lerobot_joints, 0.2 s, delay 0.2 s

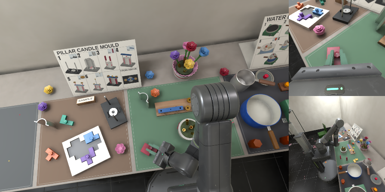R joints 0 60 129 132 57 -9, 360 181 833, 47 62 -63, 80 -60 0, 17. Torso joints 478. Base. Camera 276 182 1775, 36 -1 -93, -14 -99 -4
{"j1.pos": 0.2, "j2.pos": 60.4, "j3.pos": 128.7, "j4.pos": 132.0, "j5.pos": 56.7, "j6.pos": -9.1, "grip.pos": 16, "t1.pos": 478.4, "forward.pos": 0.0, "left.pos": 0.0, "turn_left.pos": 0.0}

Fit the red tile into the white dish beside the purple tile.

{"j1.pos": -0.1, "j2.pos": 57.8, "j3.pos": 129.3, "j4.pos": 131.2, "j5.pos": 55.3, "j6.pos": -7.3, "grip.pos": 0, "t1.pos": 478.5, "forward.pos": 0.0, "left.pos": 0.1, "turn_left.pos": 0.0}
